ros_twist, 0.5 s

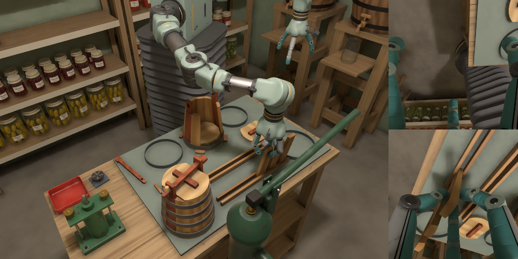R 604 -478 152, 0 0 -100, -90 43 0, 18, tips 0 -17 147, 15 9 147, -15 9 147. L 544 27 276, 0 0 -100, 0 -100 0, 142, tips 0 82 147, 71 -41 147, -71 -41 147. Base. Camera 742 -1198 856, -38 66 -65, 88 47 -4

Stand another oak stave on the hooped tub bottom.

right_twist: {linear: {x: 0.000, y: 0.000, z: 0.000}, angular: {x: 0.00, y: 0.00, z: 0.00}}
right_gripper: {position: 0.000}
right_thumb: {thumb_x: 0.000, thumb_y: 0.015, thumb_z: -0.011}
right_index: {index_x: -0.021, index_y: -0.012, index_z: -0.015}
right_middle: {middle_x: 0.021, middle_y: -0.013, middle_z: -0.015}
left_twist: {linear: {x: 0.000, y: 0.000, z: 0.000}, angular: {x: 0.00, y: 0.00, z: 0.00}}
left_gripper: {position: 0.142}
left_thumb: {thumb_x: 0.000, thumb_y: 0.000, thumb_z: 0.000}
left_index: {index_x: 0.000, index_y: 0.000, index_z: 0.000}
left_middle: {middle_x: 0.000, middle_y: 0.000, middle_z: 0.000}
cmd_vel: {linear: {x: 0.000, y: 0.000}, angular: {z: 0.000}}
